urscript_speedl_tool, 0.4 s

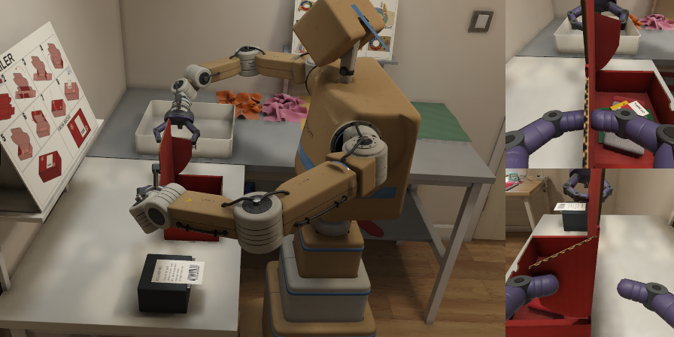R -195 709 1294, -1 34 -94, -100 3 2, 50, tips 0 -35 132, 0 31 131. L -198 713 1066, -6 34 94, 100 -3 7, 0, tips 0 7 128, 0 -7 130. Base. Camera 1680, 3 52 86, 100 -6 0

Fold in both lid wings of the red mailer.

speedl(in_tool([0.002, 0.004, 0.020, 0.17, 0.01, -0.05]), a=5) # right
rq_move(157) # right
set_thumb([0.000, 0.003, -0.001]) # right
set_index([0.000, 0.000, 0.000]) # right
speedl(in_tool([0.000, 0.001, -0.002, 0.00, 0.00, 0.00]), a=5) # left
rq_move(254) # left
set_thumb([0.000, 0.000, 0.000]) # left
set_index([0.000, 0.000, 0.000]) # left
set_base([0.000, 0.000, 0.000])
